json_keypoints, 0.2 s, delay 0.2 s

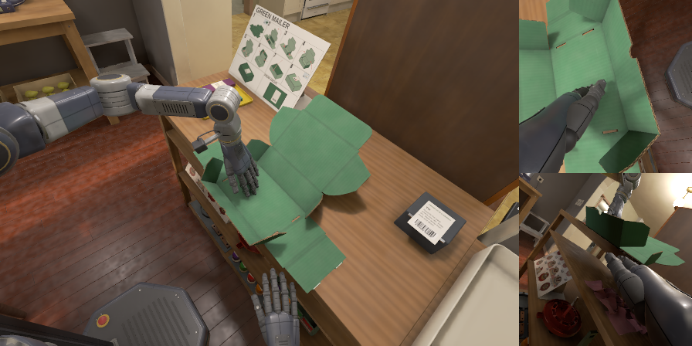R 402 -251 761, 33 51 -79, 44 66 61, 30, tips 55 104 75, 27 144 97, 5 154 102, -18 144 97, -40 123 85. L 502 103 904, -16 46 -87, -31 82 49, 29, tips 55 -104 74, 26 -141 100, 5 -154 102, -17 -145 98, -40 -123 85. Base. Camera 262 -302 1485, 44 46 -77, 78 -62 7
{"right": {"points": [361.8, -311.7, 856.6, 391.0, -267.1, 746.2, 412.7, -234.0, 776.6], "thumb": [55.1, 103.9, 74.8], "index": [26.6, 143.8, 96.8], "middle": [4.9, 153.7, 102.0], "ring": [-17.8, 144.4, 97.3], "little": [-40.2, 122.7, 85.1]}, "left": {"points": [520.8, 48.0, 1009.1, 494.4, 123.2, 916.1, 509.5, 83.2, 892.3], "thumb": [55.4, -103.6, 74.4], "index": [26.3, -141.4, 99.7], "middle": [4.6, -153.6, 101.8], "ring": [-17.4, -145.1, 97.6], "little": [-40.0, -122.7, 85.3]}, "base": [0.0, 0.0, 0.000]}

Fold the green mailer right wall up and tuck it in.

{"right": {"points": [379.8, -299.3, 879.1, 412.6, -259.9, 767.7, 438.5, -229.0, 797.6], "thumb": [54.4, 104.3, 74.9], "middle": [5.0, 154.0, 101.6], "ring": [-17.9, 145.2, 97.3]}, "left": {"points": [521.5, 46.8, 1001.1, 495.1, 120.0, 908.1, 505.0, 92.8, 890.2], "index": [26.7, -143.6, 96.3], "middle": [5.7, -145.6, 109.8], "ring": [-17.5, -145.0, 97.3]}, "base": [0.2, 0.1, 0.000]}
